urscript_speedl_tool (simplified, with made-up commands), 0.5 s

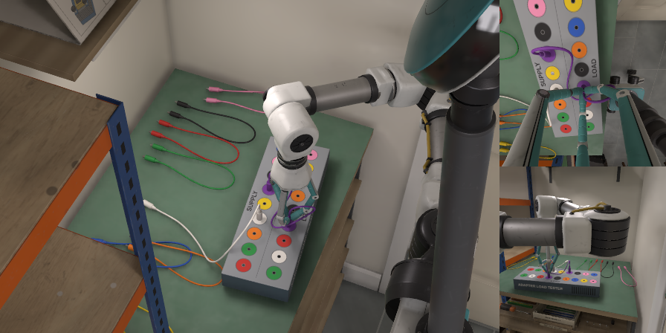R 76 1391 936, 0 100 0, 60 0 -80, 2, tips 0 -5 199, 7 5 198, -7 4 199. Base. Camera 1486, -1 79 61, 100 1 0

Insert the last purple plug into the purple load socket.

speedl(in_tool([-0.009, -0.014, -0.131, 0.00, 0.00, 0.00]), a=5)
rq_move(215)
set_thumb([0.000, -0.050, 0.009])
set_index([0.049, 0.028, 0.012])
set_middle([-0.051, 0.029, 0.013])
set_base([0.000, 0.000, 0.000])
